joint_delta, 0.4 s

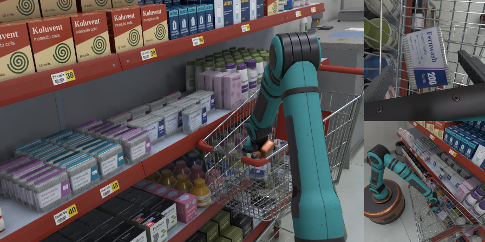R joints 5 22 113 -21 18 -135, 851 -91 615, 46 -15 -88, -49 -87 -11, 108. Camera -689 404 1379, 94 -10 -33, -13 -99 -7

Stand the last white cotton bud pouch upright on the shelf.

R501528494475485523500
